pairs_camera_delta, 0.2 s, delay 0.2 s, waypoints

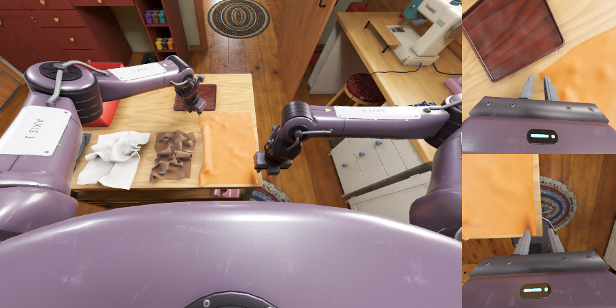R 126 58 621, -6 39 92, 100 0 6, 36. L -163 -207 796, -1 16 99, 84 53 -8, 20. Base. Head 0 63. Camera 660, 0 -46 -89

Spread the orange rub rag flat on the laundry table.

R: position x=+0 y=+0 z=+1 rotation rx=+0.3 ry=+0.1 rz=-0.1 | L: position x=+0 y=-3 z=-8 rotation rx=-0.4 ry=+0.1 rz=-0.2 | base forward=+0 left=+0 turn_left=+0.0
